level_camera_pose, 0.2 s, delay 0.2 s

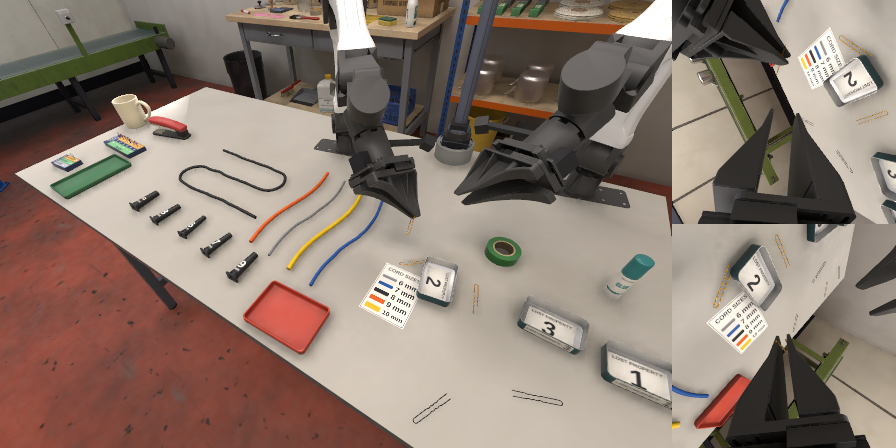R 114 364 393, 29 64 -71, 60 -70 -39, 7. L 188 320 380, -74 56 -37, 63 77 -9, 22. Camera 494, -4 70 71, 100 6 0
R529591348529564429560430461007 L547580345426556463563577491022

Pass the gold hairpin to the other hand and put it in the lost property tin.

R535594344517575436576449460006 L570575342434555449563578503022
